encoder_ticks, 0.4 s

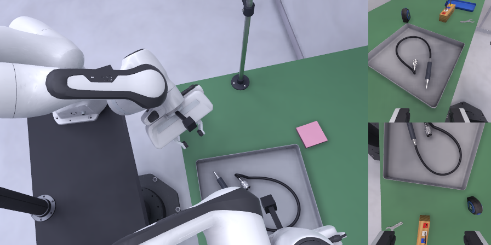R joints -8 -17 12 146 10 47 85, 497 -322 281, 7 7 -100, 100 2 7, 80. L joints -37 -43 86 155 130 55 64, 385 14 190, 29 -73 -62, -93 -37 0, 46. Camera 367 -294 1008, 1 40 -91, 96 -27 -11
1958,1850,2181,3709,2161,2587,3020,80,1629,1555,3030,3815,3529,2668,2773,46

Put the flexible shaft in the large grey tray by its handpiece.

done
